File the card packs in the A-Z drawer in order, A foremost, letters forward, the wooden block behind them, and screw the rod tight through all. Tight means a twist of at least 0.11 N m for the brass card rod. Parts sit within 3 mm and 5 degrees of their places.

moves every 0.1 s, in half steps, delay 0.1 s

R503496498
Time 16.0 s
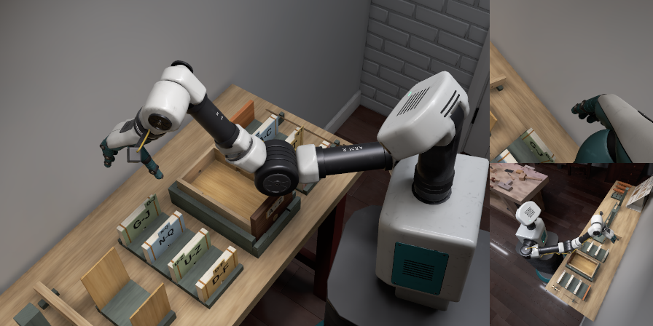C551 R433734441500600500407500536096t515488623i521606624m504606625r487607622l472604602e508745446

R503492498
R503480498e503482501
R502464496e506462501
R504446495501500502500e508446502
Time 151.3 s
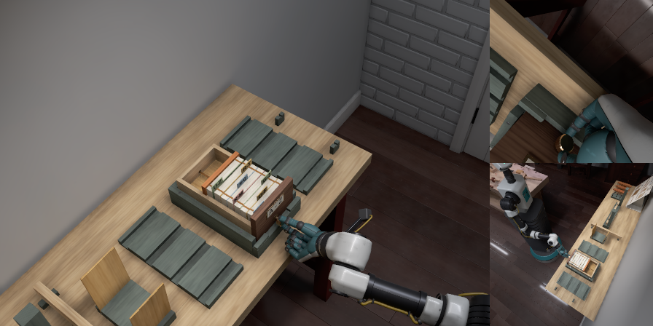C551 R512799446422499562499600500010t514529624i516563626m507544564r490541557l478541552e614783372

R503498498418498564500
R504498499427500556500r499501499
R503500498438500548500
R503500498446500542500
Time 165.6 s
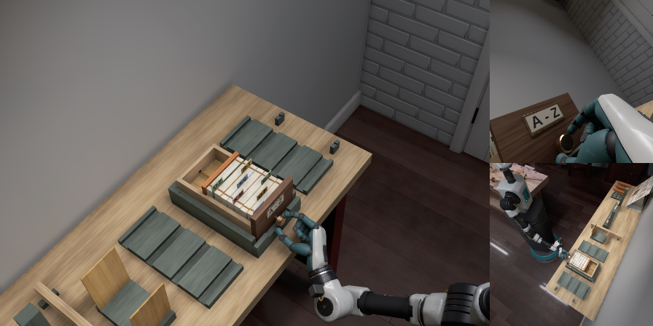C551 R512800446421500562552447567016t515525624i515569625m507543574r490541566l478539559e601780376

R499496498492500506500t500504500i500495500
R501498497481500515500t500504500i500498500
R501498497466500528500t500503499i500497499
R502498499441500548500t501508498i501492498m500500498r500500498l501500498
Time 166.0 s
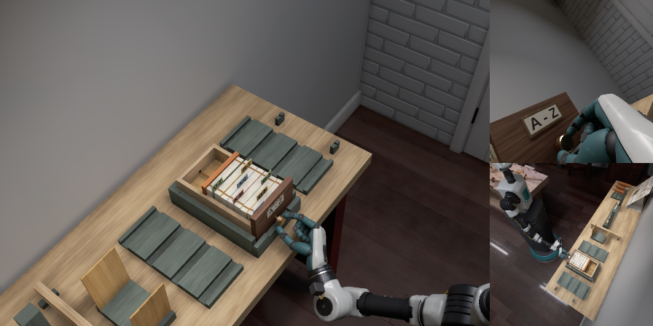C551 R512800446421500562555454570010t515529625i515566626m507543574r490541566l478539559e601780375

R500496500419500563500t502513496i502486496m500500497r500500497
R501496497411500571500t502514496m500500497l501500497
R501496497411500571500t503515496i502487496m500500497r500500497
R501498497413502567500m500500497r500500497l500500498
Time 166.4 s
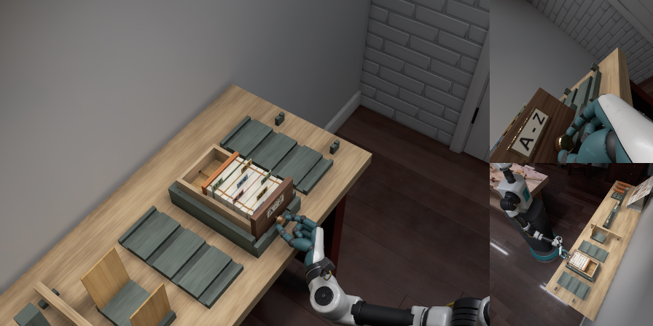C551 R512799446421500561560523577009t514530624i516564625m507543571r490540563l479539557e604783366

R502498499416502565500m500500497l500500498
R502498499419500563500m500500497r500500497l500500498
R502498499419500563500
R502498499419500563500m500500497r500501497l500501498
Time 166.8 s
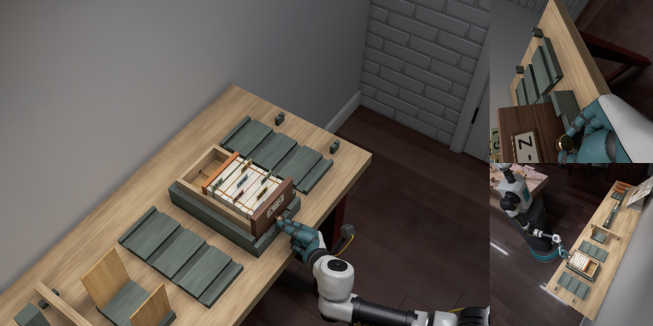C551 R512799446421500562540576551009t514530624i516564625m507543567r491540560l479540554e606783364

R502498499418500564500
R502498499416500565500
R502498499415500566500t504515496m500501498r499501499l500501498
R502500499413500567500
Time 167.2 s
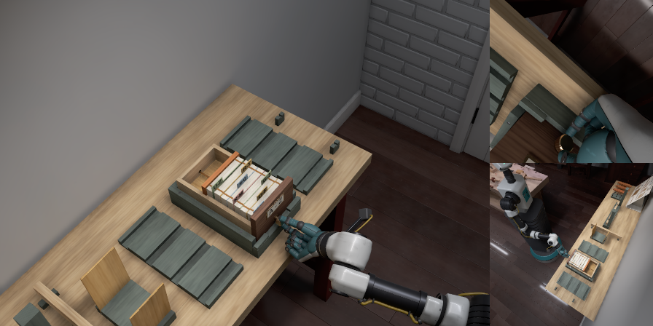C551 R512799446422499562499600500009t514530624i516564625m507543565r491541557l479541552e614783373

R502500499418498564500
R503500498429498556500m500501499r500501499
R502500499436500549500
R502500499445500540500
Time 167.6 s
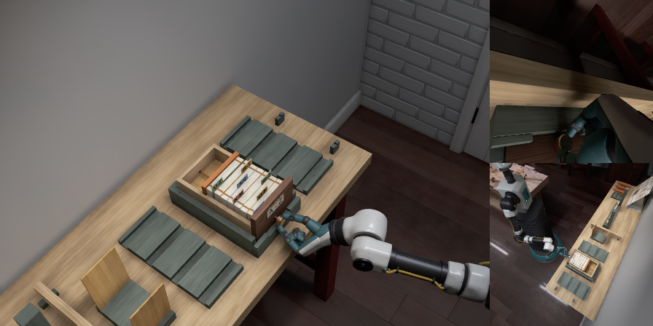C551 R512799446422499562460577450010t516530624i516564625m507545563r490542556l478541551e627778387

R502500499467500526500
hold
hold
hold
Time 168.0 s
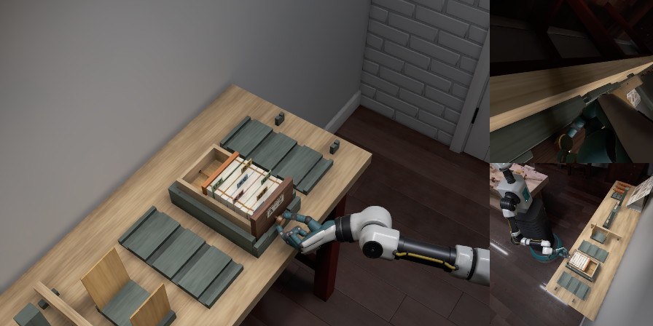C551 R512799446422499562447553434010t515530624i516564625m507545562r490543556l478541551e631775392

R502500499502500496500t502510497i501491497
R502500499509500492500t500503499i500497499
R501500497526500477500t500499500i500501500
R501500497545500464500t500497500i500503500
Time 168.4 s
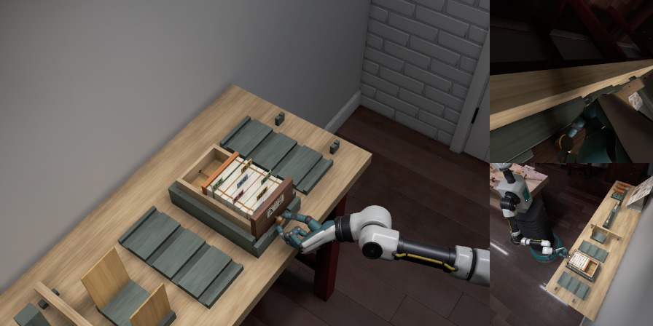C551 R512799446422500562449557436011t515529624i515565625m507545562r490543556l478541551e631775392

R501498497559500455500t501497500i501504500
R499496498569500445500i500502500
R499494498579500438500
R497494499585502434500
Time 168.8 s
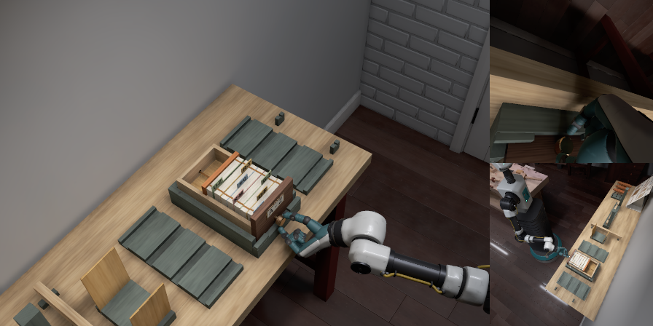C551 R513800446421500561478594473016t516525625i516568625m507545562r490543556l478541551e621781380

R499496498587502433500t500499500m500499503r500499502l500499501
R499496498584502432500i500501500m500498507r500499504l500499503
R499494498583502433500
R499494498582502436500m500500506l501499505
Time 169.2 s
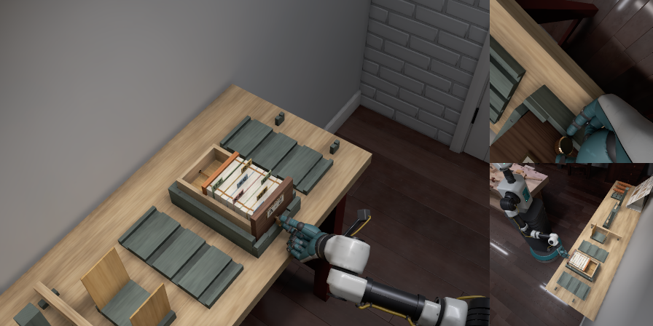C551 R513800446421500562518596522016t515525624i515568625m507543567r490541559l478540553e611783369

R498496497581500437500m499500504r500500502
R498496497581500437500l500500503
R499494496581500437500m500500502r500500502l500500502
R499496496557500456500m500500502r500500502l500500502
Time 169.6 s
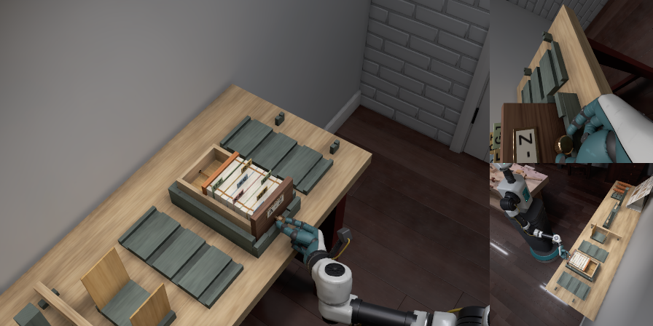C551 R513800446422501562552556565017t515524624i516569625m506543572r490541561l478540557e605783364

R498496497530498480500r500500502
R499494498r500500502
Rr500500502l501500501
hold
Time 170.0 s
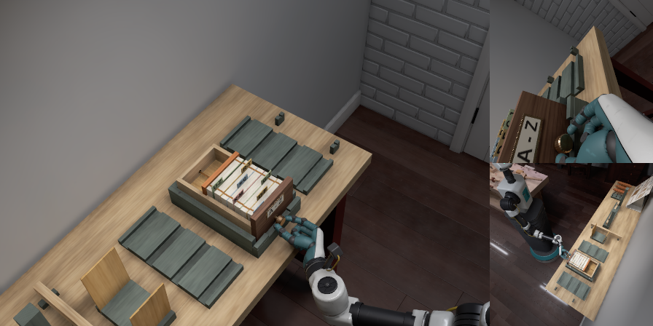C551 R512800446421500561558534574017t515524624i516569625m506543574r490541564l478540559e604783366

R501496497509500492500r500499501
R502496499532502473500r500499501
R502496499557502456500
R499498498567500446500
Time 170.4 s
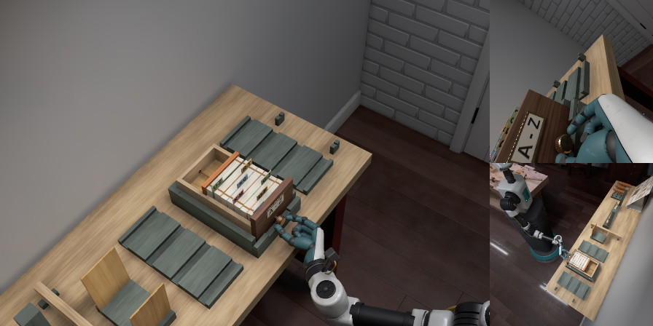C551 R513800446422500562561517577017t515524624i516569625m506543574r490541566l479539559e604782367

R499498498569498445500
R499496498569498445500
R501496497560498454500
R501496497535500473500
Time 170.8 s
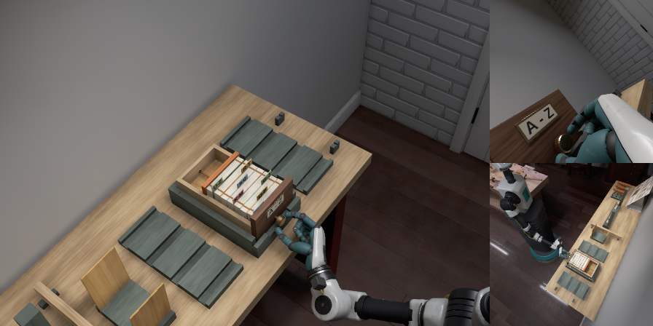C551 R512800446422501562556458571017t515524624i516569625m506543574r490540566l479539559e602781373

R501496497513500491500
hold
hold
R497496499t500504500i500498500
R496496501t500505500i500496500
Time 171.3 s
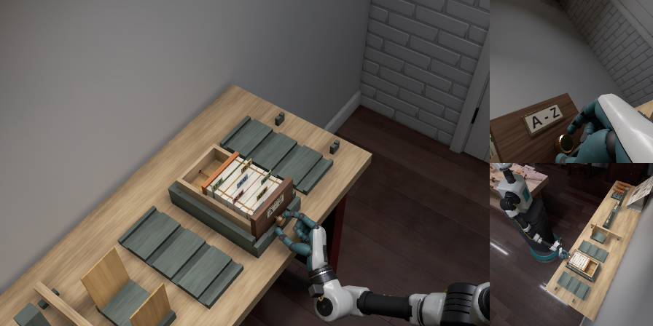C551 R512800446422500562553447567017t515524624i516569625m506543574r490540566l479539559e601780376

R496496501t499505500
R498498501498500501500t499505500i499496500
R499498498488500508500t500501500i500499500
R501498497478500518500t501511497i501490497m500501499r500500499l500500499
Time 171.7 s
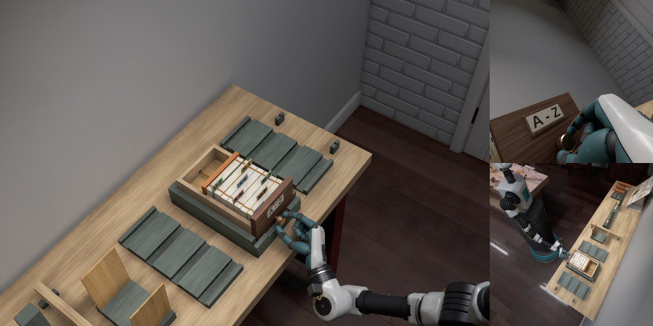C551 R512800447422500562553448567011t515529625i515566625m506543574r490540566l479539559e600779376

R501498497472500522500t502521493i503480493m500500497r500500497l500500497
R501496497470500523500t503527489i504473489m500500497
R501496497470500523500m500500497r500500497l501500497
R502498499471500525500t503527489i505473489m500500497r500500497
